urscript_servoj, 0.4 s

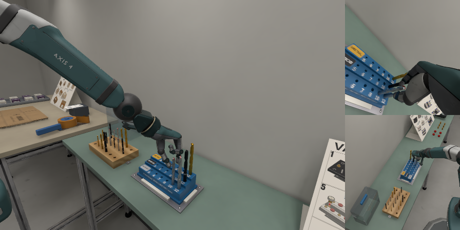R joints 48 20 114 3 -22, 440 -420 136, -7 -26 -96, 86 -50 7, 9, tips 15 29 124, 15 62 125, 7 44 65. Torso joints 618. Base. Camera 15 -613 460, 85 40 -33, 44 -90 2
servoj([0.8367, 0.3410, 1.9875, 0.0515, -0.3909])
rq_move(230)
set_thumb([0.015, 0.029, 0.124])
set_index([0.015, 0.062, 0.125])
set_middle([0.007, 0.044, 0.065])
set_torso([0.618])
set_base([0.000, 0.000, 0.0000])

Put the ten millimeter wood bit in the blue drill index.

servoj([0.8373, 0.3228, 1.9802, 0.0763, -0.3912])
rq_move(236)
set_thumb([0.015, 0.031, 0.124])
set_index([0.015, 0.063, 0.125])
set_middle([0.007, 0.043, 0.070])
